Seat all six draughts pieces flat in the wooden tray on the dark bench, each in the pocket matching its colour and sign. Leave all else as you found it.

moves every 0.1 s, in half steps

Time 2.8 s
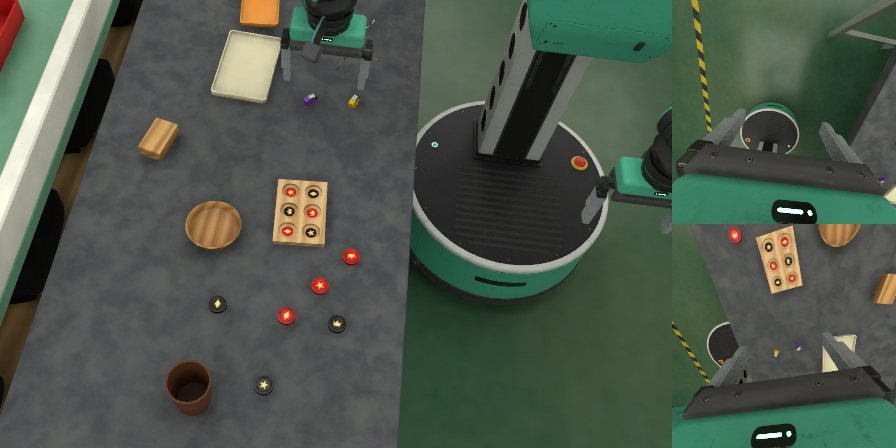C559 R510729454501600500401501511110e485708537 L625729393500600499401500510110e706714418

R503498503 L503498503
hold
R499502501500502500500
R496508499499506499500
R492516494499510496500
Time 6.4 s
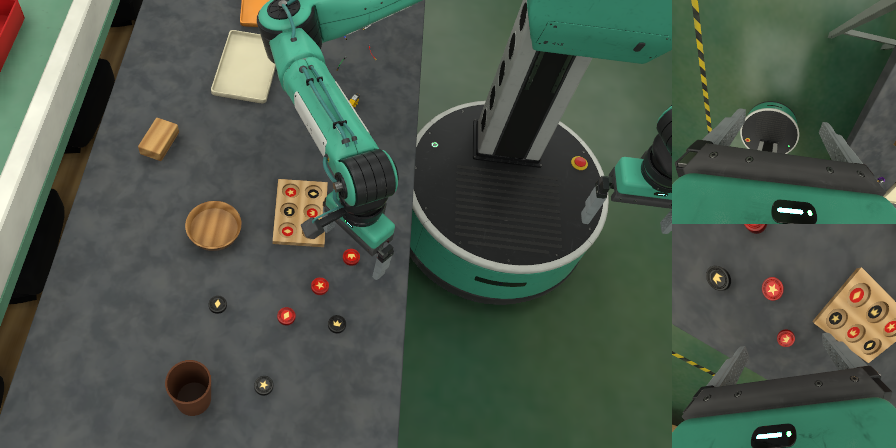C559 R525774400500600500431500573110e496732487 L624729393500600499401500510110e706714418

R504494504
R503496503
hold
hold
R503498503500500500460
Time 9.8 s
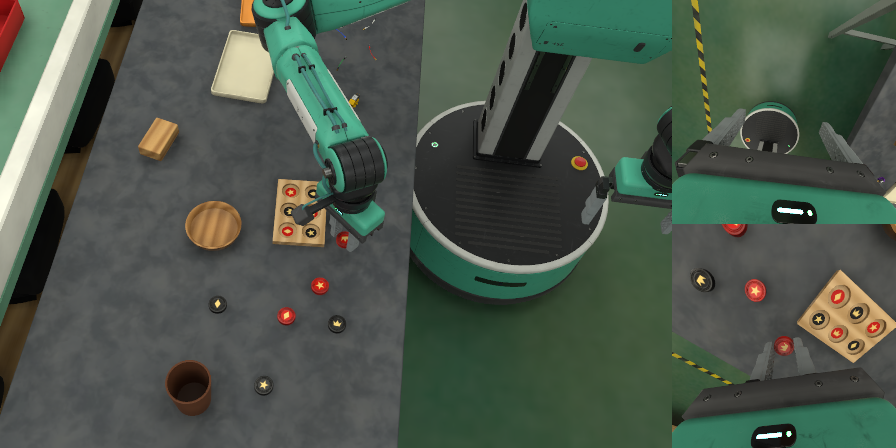C559 R520772406500600500431500573029e493731493 L625729393500600500401500510110e706714418

R447480569
R447496569
R455508560
R471518542
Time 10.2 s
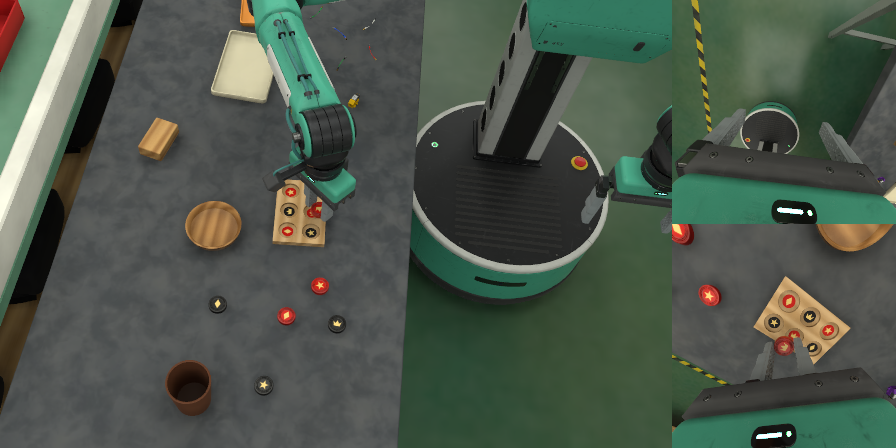C559 R509772420500600500431500573029e488727509 L624729393500600499401500510110e706714418

R483520525
R493514513
R497508506
L503498503
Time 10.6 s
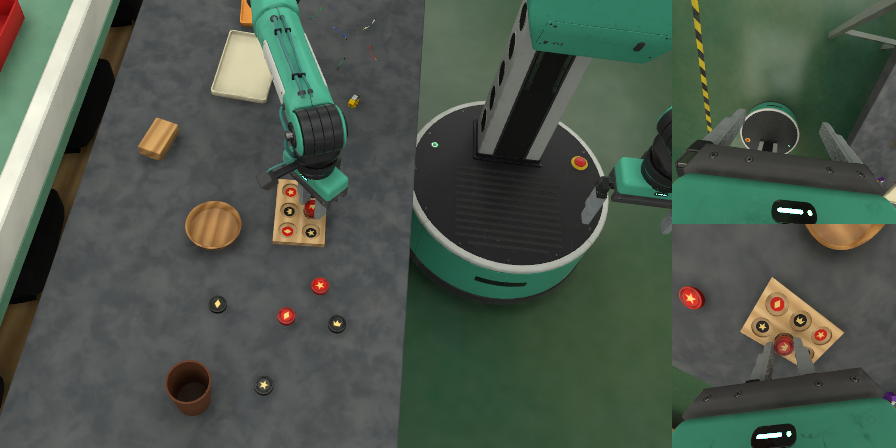C559 R507776422500600500431500573029e487727513 L624729393500600500401500510110e706714418

hold
hold
R503500500
R503504500
R501510501
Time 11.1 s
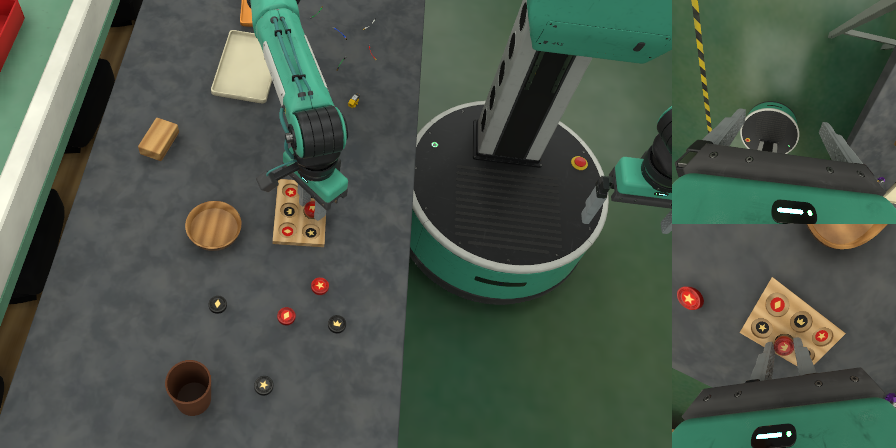C559 R507777422500600500432500573029e487727513 L625729393500600499401500510110e706714418

R501510501
R501506501
R501502501500500500510
R501498501500500500507
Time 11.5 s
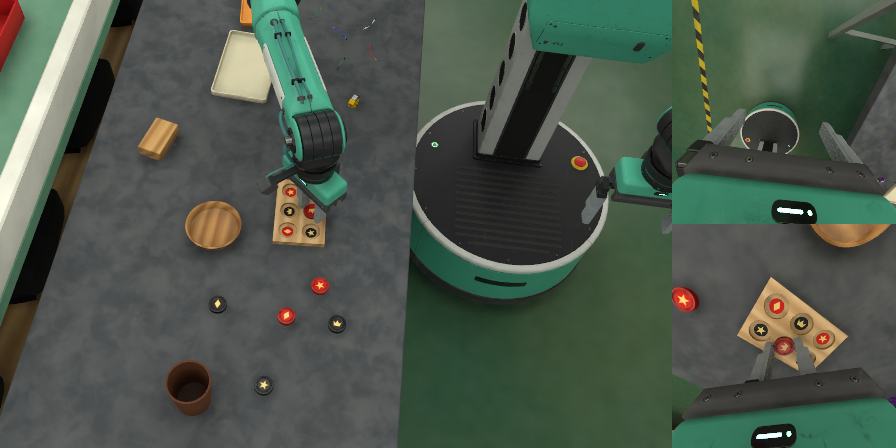C559 R507779422500600500432500573038e487728513 L625729393500600499401500510110e706714418

hold
hold
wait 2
R503484500
R504468493500500500508
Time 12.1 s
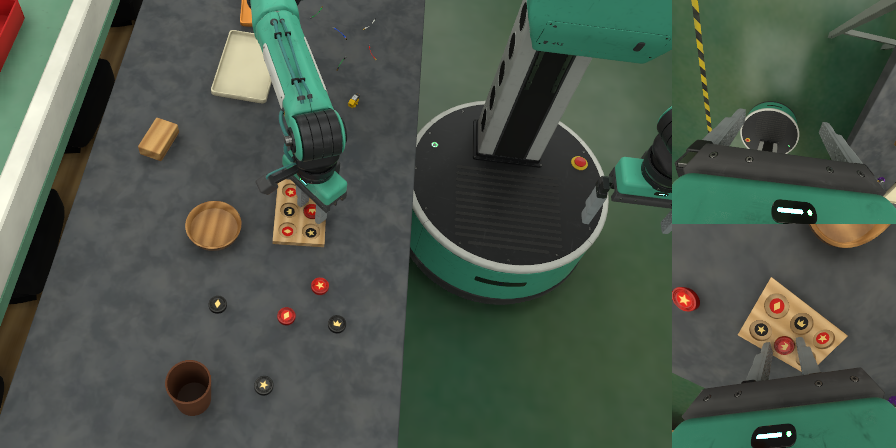C559 R507778422500600500431500573036e487727512 L625729393500600499401500510110e706714418

R509458472e508496462
R513458448
R519464422
R522476406
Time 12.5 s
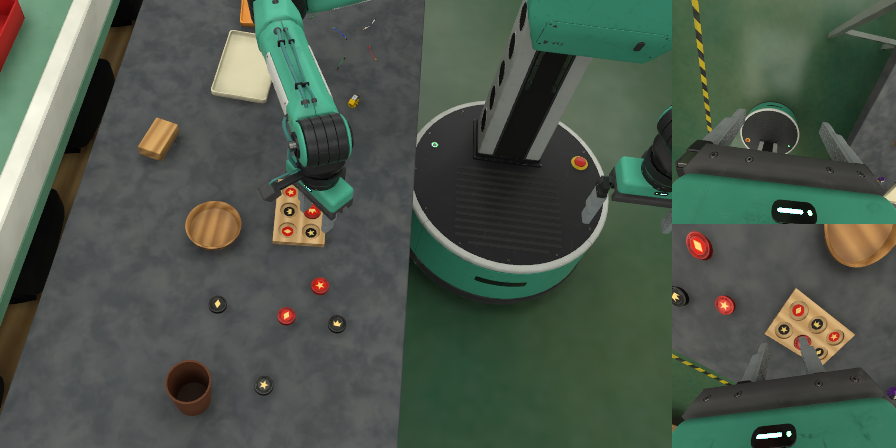C559 R509770413501600500431500573044e490728500 L625729393500600499401500510110e706714418

R524484398
R525492397
R527500399
R525508400
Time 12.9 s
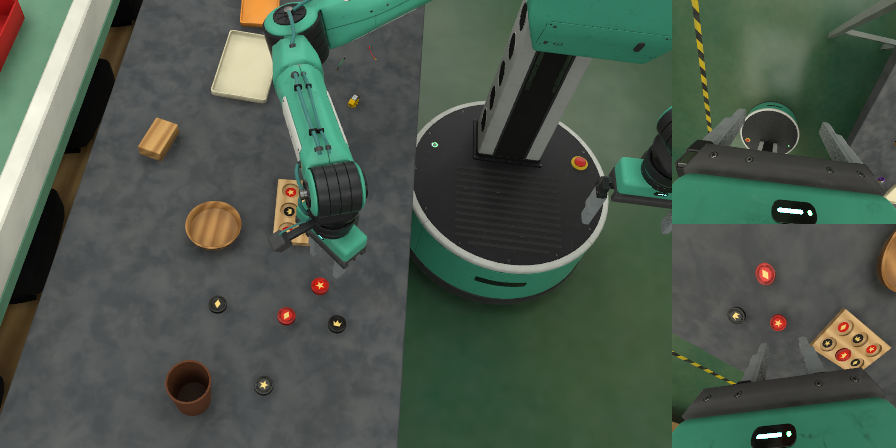C559 R514768388501600501431500573044e500730478 L625729393500600499401500510110e706714418

R522518408
R519524422
R513526448e543498450
R507524470
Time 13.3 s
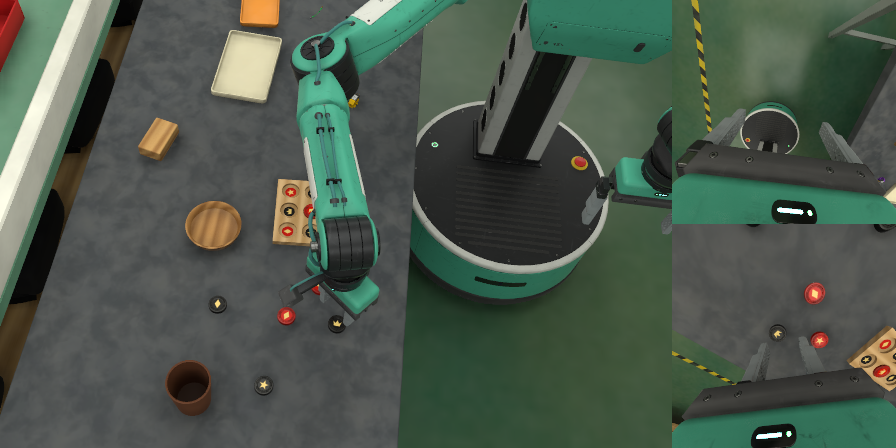C559 R518773371500600501431500573044e512730463 L625730392500600500401500510110e706714418

R503518489
R503512497
hold
hold
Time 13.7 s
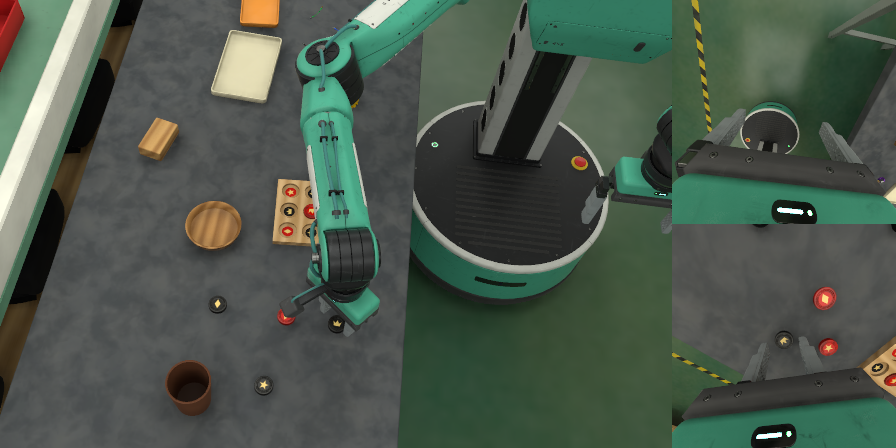C559 R518776369500600500431500573044e513731462 L625729393500600499401500510110e706714418

hold
R500510503
R499522501
R499520501
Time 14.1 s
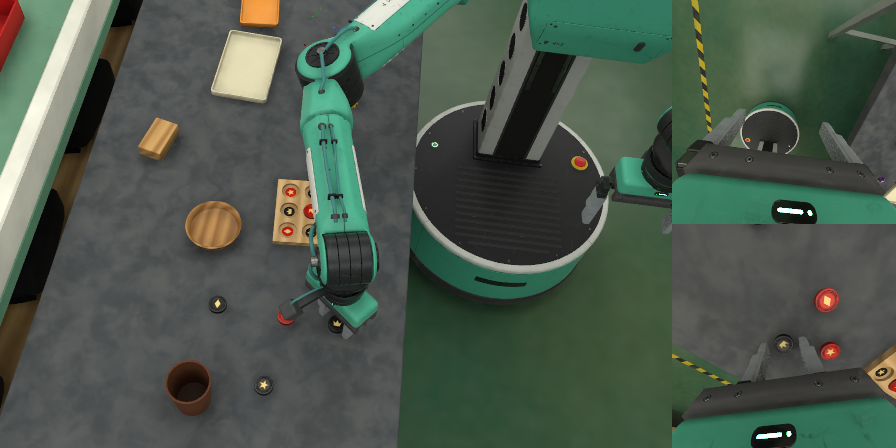C559 R518779369500600500431500573044e513732462 L625729393500600499401500510110e706714418

R501510501
hold
hold
R503496503500500500482
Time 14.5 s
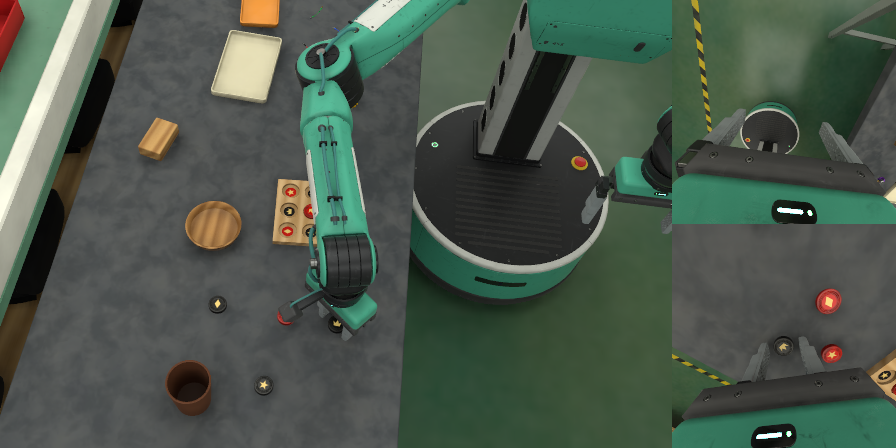C559 R518780369500600500431500573040e513733462 L625729393500600499401500510110e706714418

hold
R501498501
hold
R503498503500500500495
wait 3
R500482506500500500492
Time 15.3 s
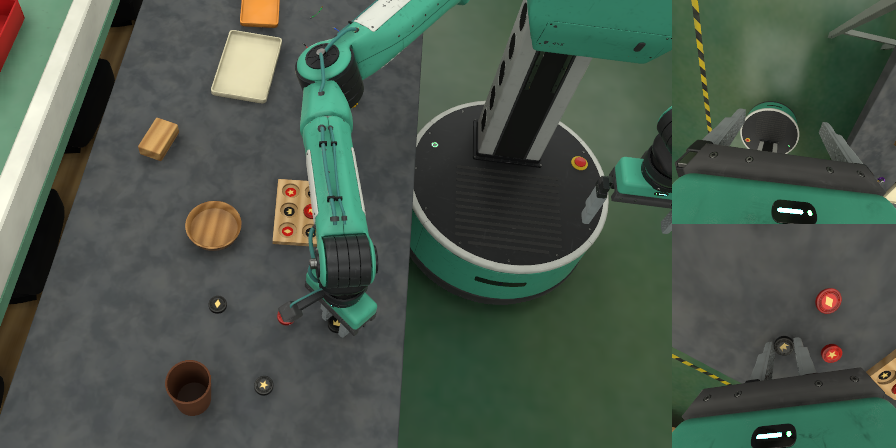C559 R518780369500600500431500573029e513733462 L625729393500600499401500510110e706714418

R497464511
R490450532
R481448558
R469456583
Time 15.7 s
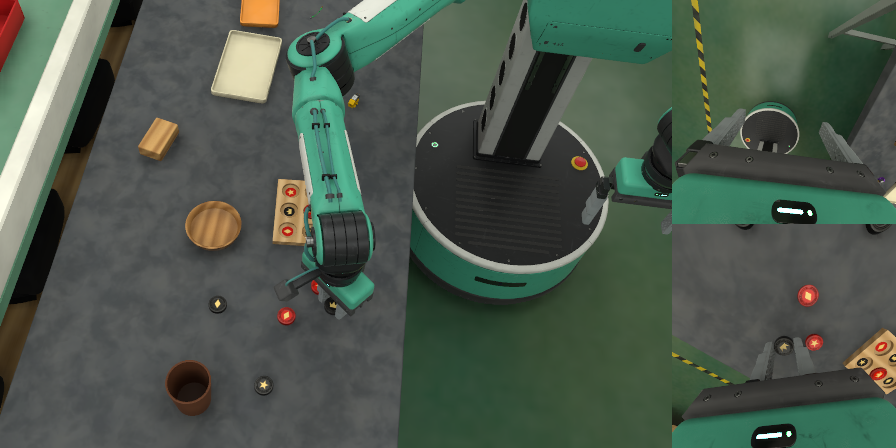C559 R515772376500600500431500573029e508731468 L625730392500600500401500510110e706714418

R463468597500500500500e439492584
R459480604e441490591
R460488606
R460498606
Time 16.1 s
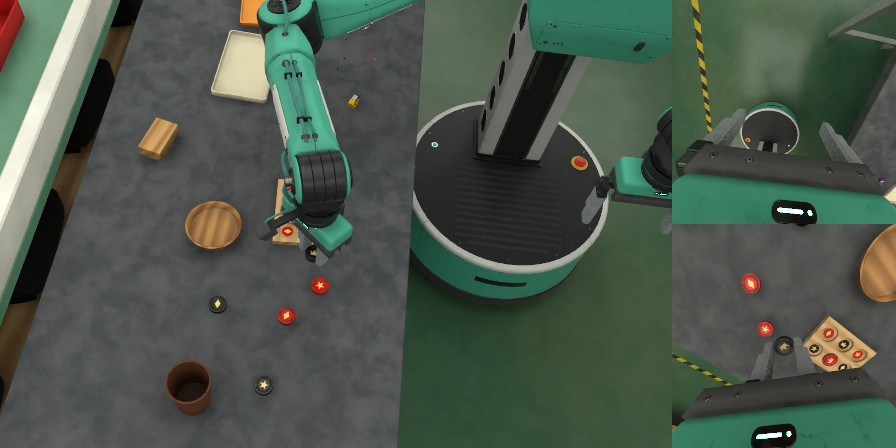C559 R508767394500600499432500573029e495729489 L625729393500600500401500510110e706714418

R462508604
R463516597
R469524586
R479528559
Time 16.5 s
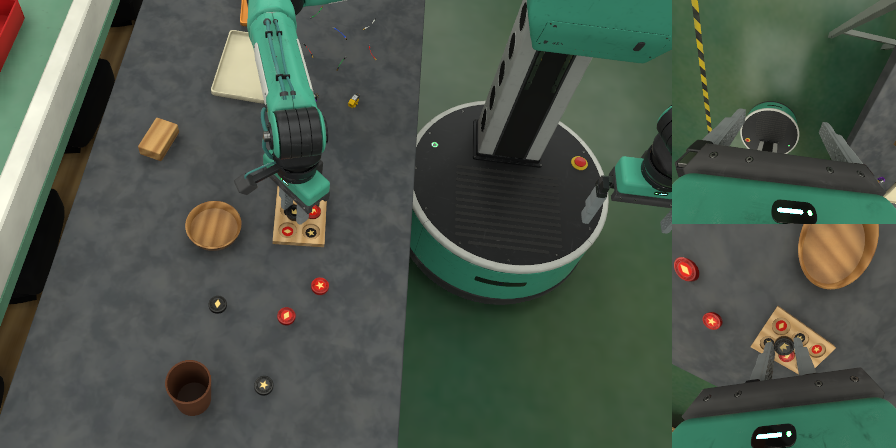C559 R499770416500600499432500573029e487726510 L625729393500600499401500510110e706714418

R490528535
R497520517
R500510506
R500502503
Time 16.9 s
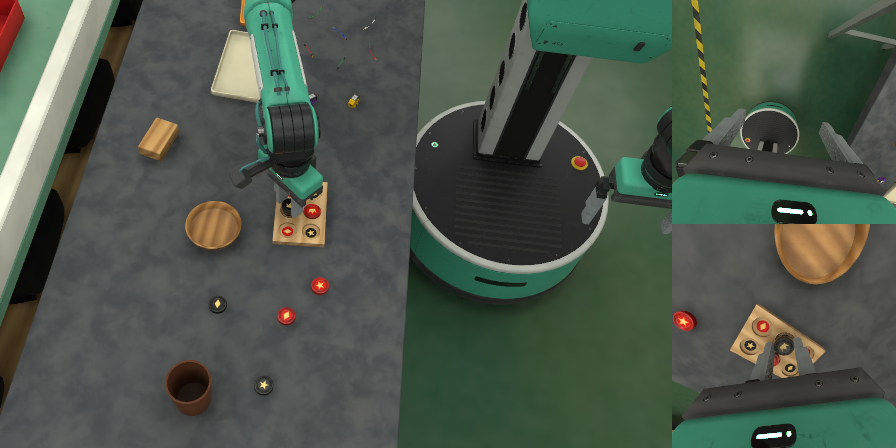C559 R497776422500600500431500573029e486726515 L625730393500600500401500510110e706714418

hold
hold
hold
R501502501
R501504501
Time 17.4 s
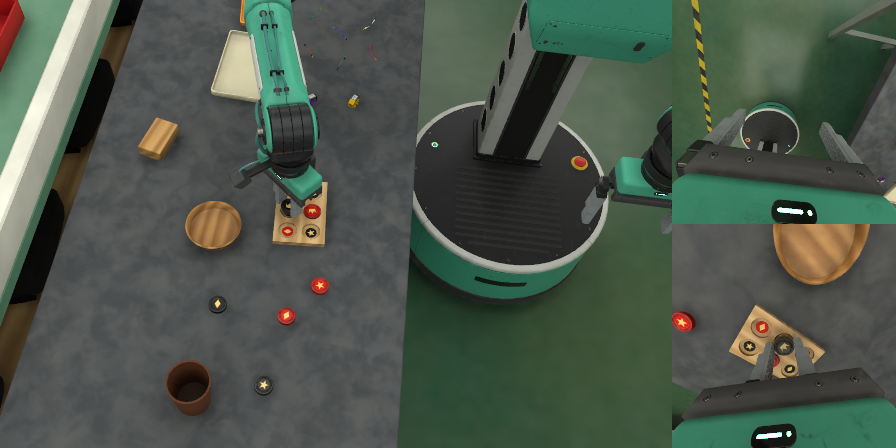C559 R497776422500600500432500573029e486726515 L625729393500600499401500510110e706714418

R501508501
R501510501
R503506503
R503502503500500500510
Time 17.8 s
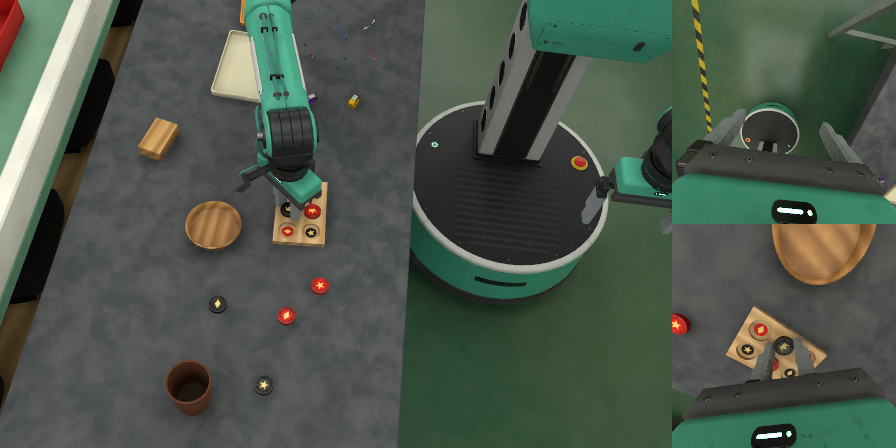C559 R497778422500600500432500573029e486726515 L625729393500600499401500510110e706714418

R501498501500500500507
hold
hold
hold
hold
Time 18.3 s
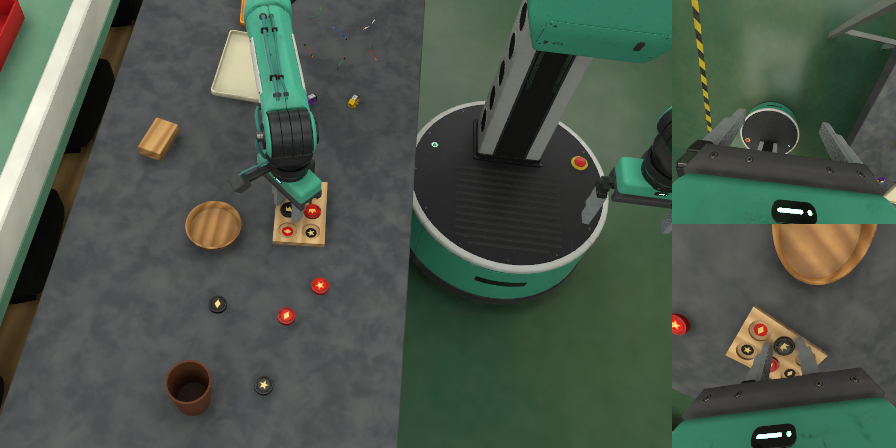C559 R497779422501600500432500573036e486726515 L625729393500600499401500510110e706714418

R503484500
R503470494499500501508
R503460475
R502460451
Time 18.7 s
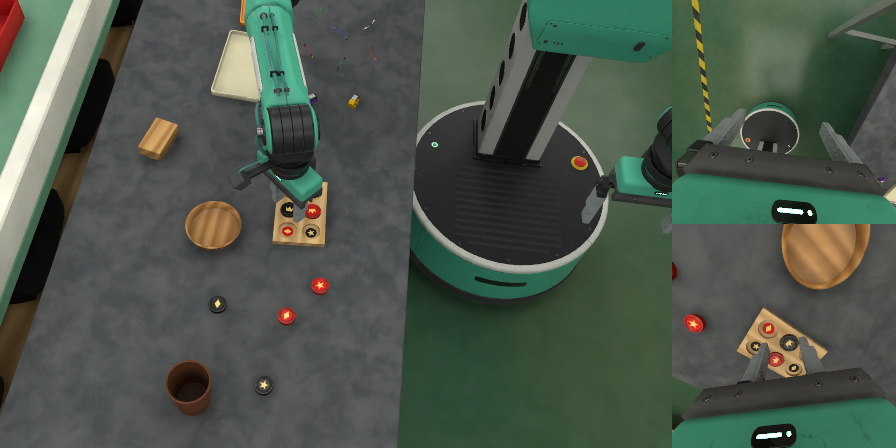C559 R497772418500600499431501573044e487726512 L625729393500600499401500510110e706714418

R502466425e522508411
R504474410e530506401
R506484402
R504492401
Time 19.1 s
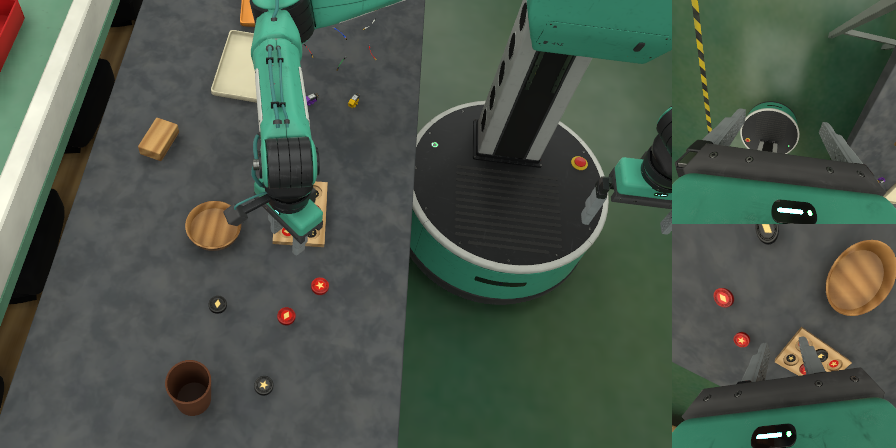C559 R497768401500600500432500573044e492728493 L625730392500600499401500510110e706714418

R503500400500500500500
R503508402
R504516412
R505522425
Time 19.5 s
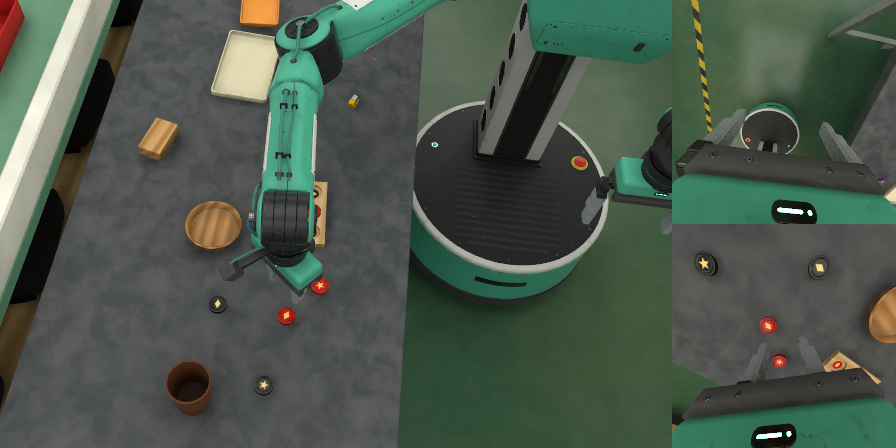C559 R497771378501600501432500573044e504729472 L625730392500600499401500510110e706714418

R502526451
R502526473
R500518489
R503508497
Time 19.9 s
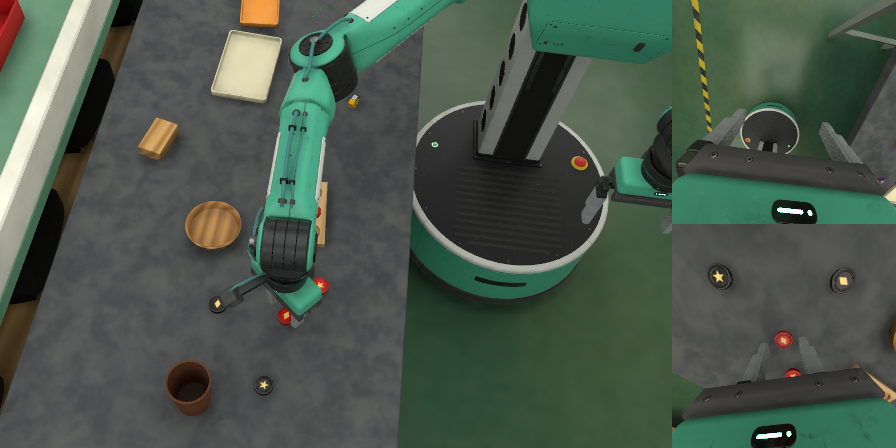C559 R497776372500600500432500573044e511729464 L625729393500600499401500510110e706714418

R501502501
hold
hold
hold
R503510503
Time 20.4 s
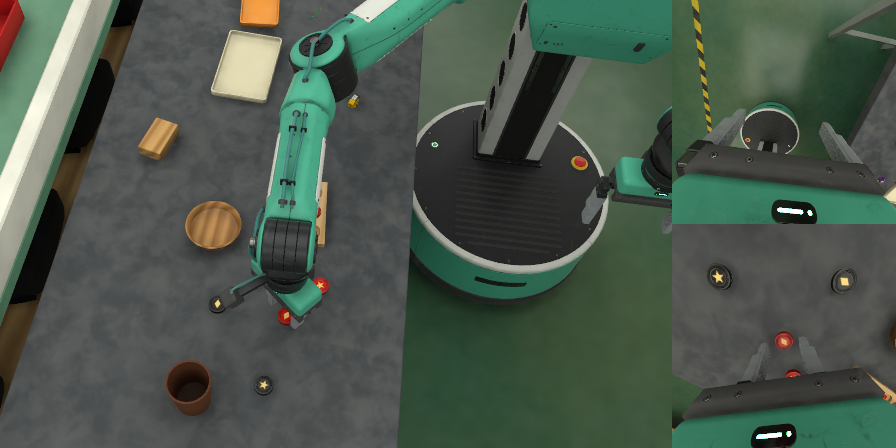C559 R497776372500600500431500573044e511730464 L625729393500600499401500510110e706714418

R503520503
R501518501
R501508501
R503502503
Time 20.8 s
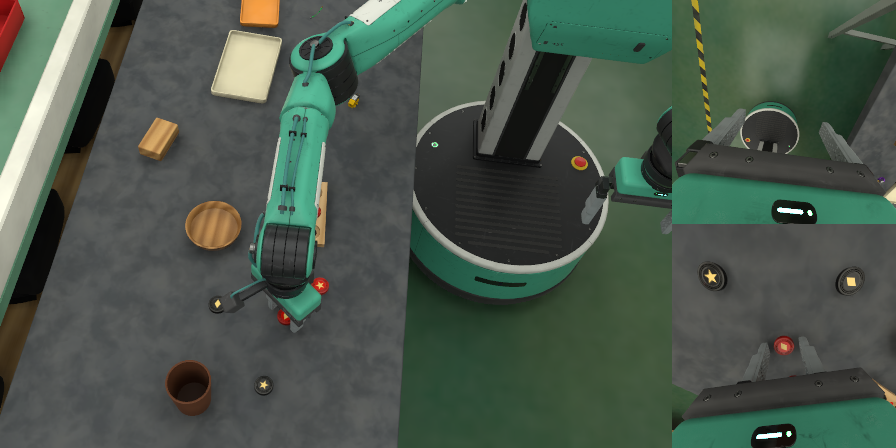C559 R497780372500600500431500573044e511731465 L625729393500600500401500510110e706714418

hold
hold
R501496501500500500482
hold
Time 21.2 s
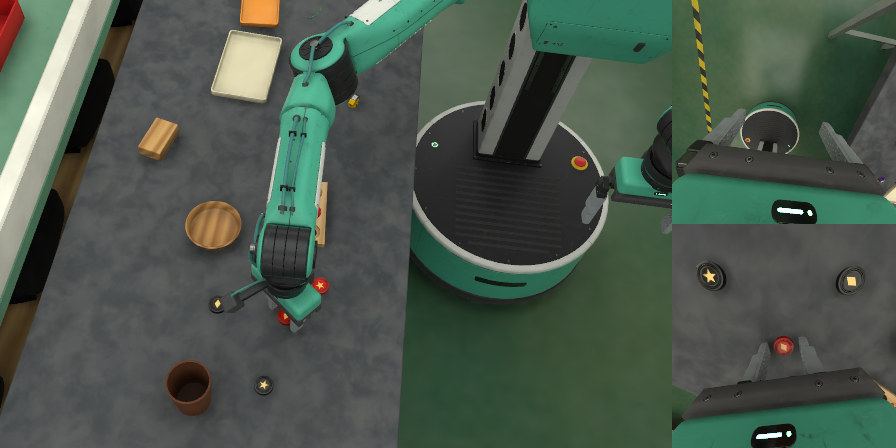C559 R497780372500600500432500573033e511731465 L625729393500600499401500510110e706714418

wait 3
R503498503500500500496
hold
hold
R501484504500500500492
R501468510
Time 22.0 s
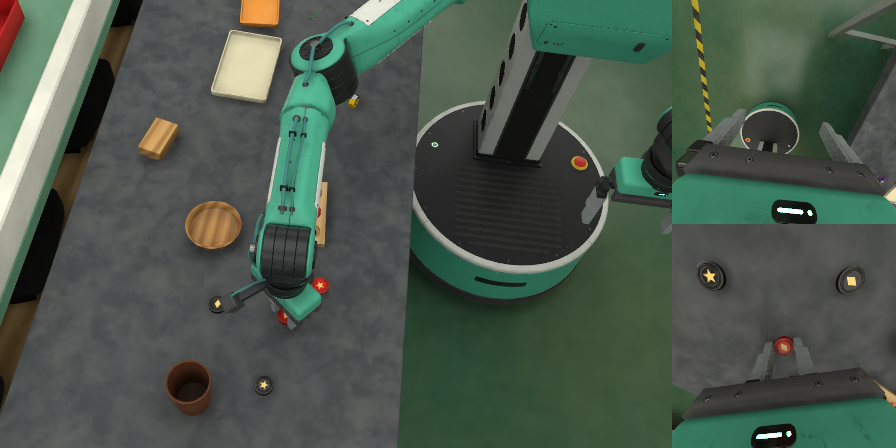C559 R497780372500600500431500573029e511731465 L625730393500600500401500510110e706714418

R502456531e477482522
R502454554
R499460579500500500500
R499472596500500500500
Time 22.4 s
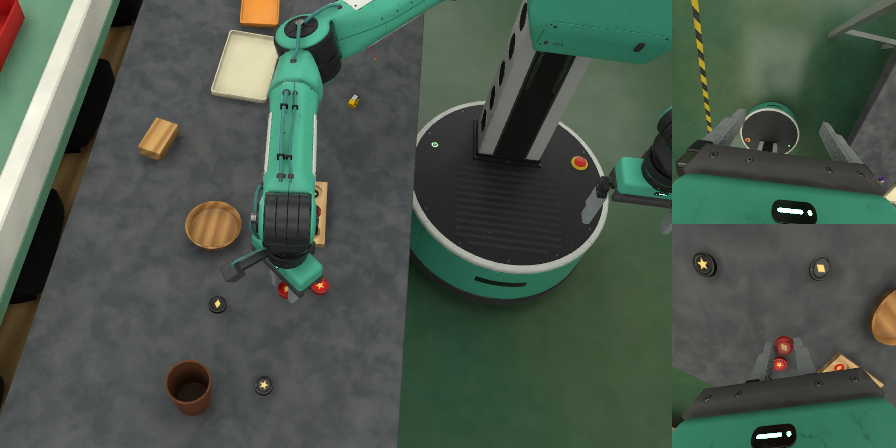C559 R497771383500600500431500573029e502729475 L625729393500600500401500510110e706714418

R499486605
R501498605
R502508593
R500516581
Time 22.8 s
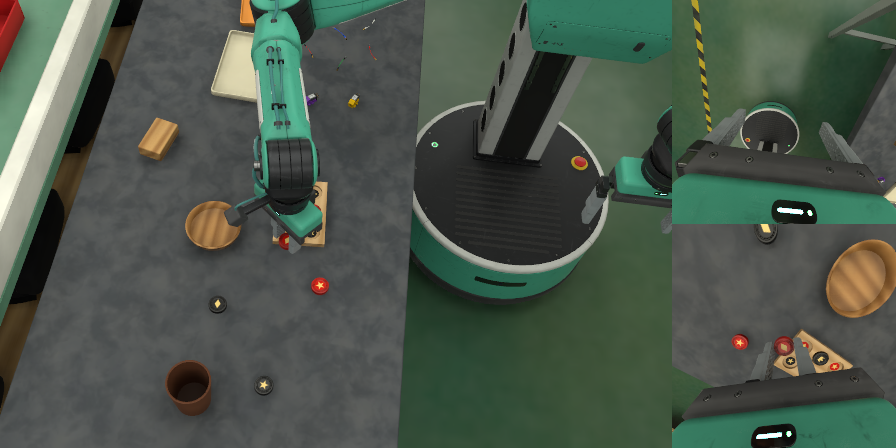C559 R497770404500600499431500573029e492729496 L625729393500600499401500510110e706714418

R502522557
R502524534
R503518517
R501510507
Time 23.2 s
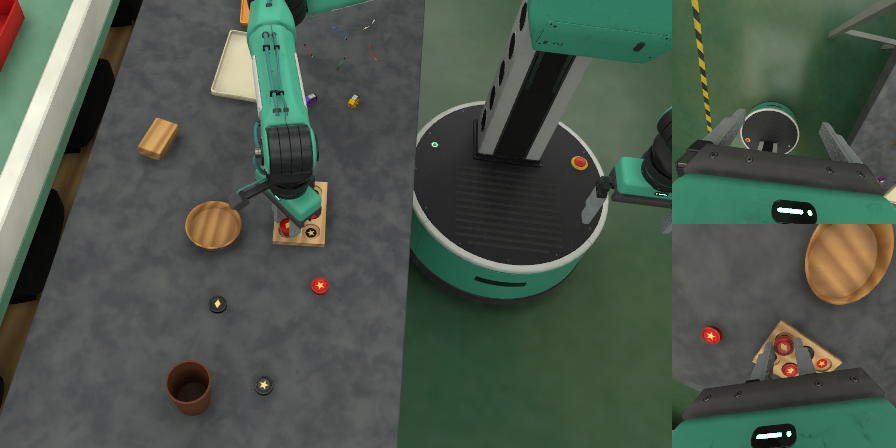C559 R496775412500600500431500573029e489729505 L625729393500600500401500510110e706714418

hold
hold
hold
R503500503
R503504503
